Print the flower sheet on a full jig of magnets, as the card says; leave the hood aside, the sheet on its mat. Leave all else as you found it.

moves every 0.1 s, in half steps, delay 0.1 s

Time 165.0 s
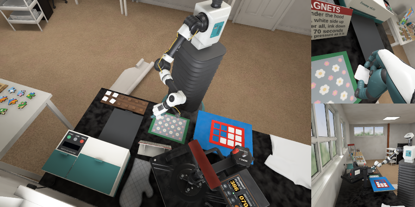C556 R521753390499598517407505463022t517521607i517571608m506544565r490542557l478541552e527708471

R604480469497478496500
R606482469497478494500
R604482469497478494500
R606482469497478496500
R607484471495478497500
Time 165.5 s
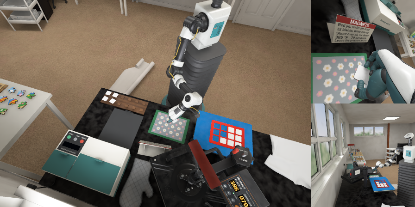C556 R548749382499599515417508445022t517521607i517571608m506544565r490542557l478541552e550715465

R607484471495478497500
R607486473495478497500
R607486473495478497500
R607488473495476497500
R607488473495476497500
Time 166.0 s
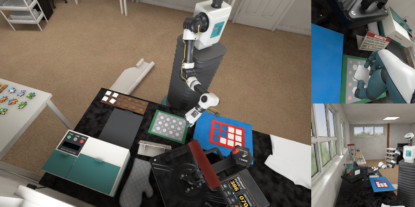C556 R573746374499599512428508431022t517521607i517571608m506544565r490542557l478541552e569716462

R607490473493476497500
R607492473493476497500
R607494475493474497500
R607498475493474497500
R606504477493472497500
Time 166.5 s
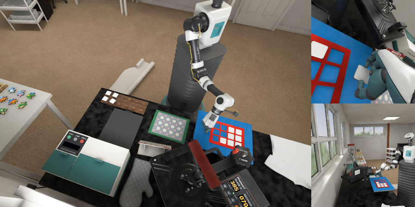C556 R603745366499600507448505415022t517521607i517571608m506544565r490542557l478541552e592709459

R608510477491472497500
R604518480491470497500
R589522484491474497500
R559522492493482497500
R532516496496490499500
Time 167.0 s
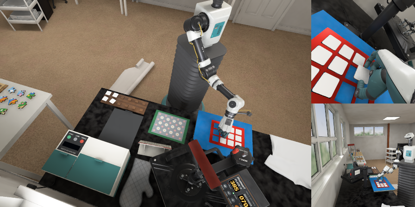C556 R625749360499600501467501405022t517521607i517571608m506544565r490542557l478541552e602704458

R510508500
hold
hold
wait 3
R498498502
hold
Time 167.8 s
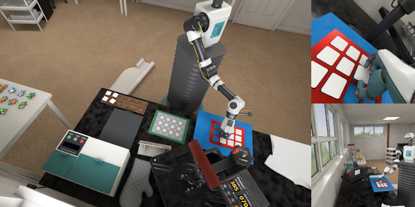C556 R628752360500600500470500405022t517521607i517571608m506544565r490542557l478541552e603703458

R498498502
hold
hold
hold
R499502504502502489500
R497508507503502483500
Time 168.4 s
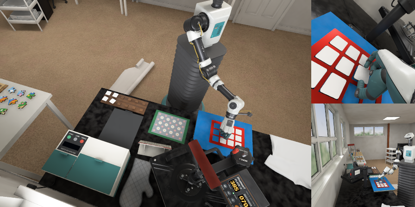C556 R628752360502600501470501405022t517521607i517571608m506544565r490542557l478541552e603703458

R497508505501500486500
R501506504501500494500
R502502500
R504500499
R502498500493500497500
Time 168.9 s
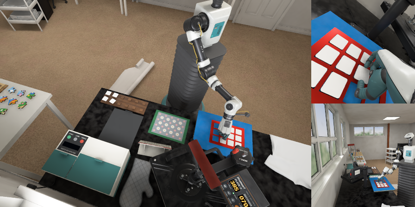C556 R628755360509600502469504405022t517521607i517571608m506544565r490542557l478541552e601704458

R501500504487500494500t500502499i501496499
Rt500501500i500499500
Rt500499500i500501500
R500496502t500497500i500503500
hold
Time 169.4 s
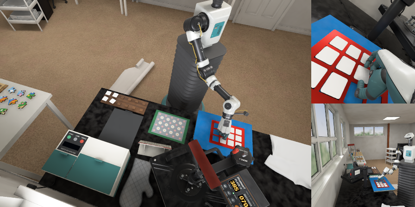C556 R628755360511599496469500405022t517521607i517572608m506544565r490542557l478541552e600707460

Rt500499500m500499503r500500502l500500501
Rm500500506r500500504l501498505
Rm500500506
Rm500500505r500500503l500500503
Rr500500502l500500502
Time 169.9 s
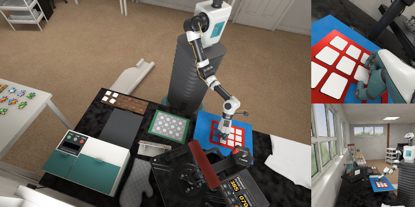C556 R628755360511599496469500405025t517519607i517574608m506544571r490542561l479540556e600707460

Rm500500502r500500502l500499502
Rm500500502r500500502l501499503
R500492502t499498500i499502500r500500502l500500502
R500484502l500500501
R479472508500506500500t500499500r500499501
R442464514502514502500
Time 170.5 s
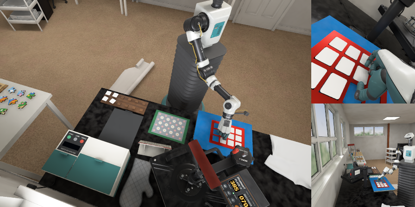C556 R627753360511599496469500405027t516517607i516576608m506544574r490542565l478539559e600707460

R407464523504522501500r500499501
R393468525505526503500
R389476530505526503500
R391482529505524503500
R390488532507524505500
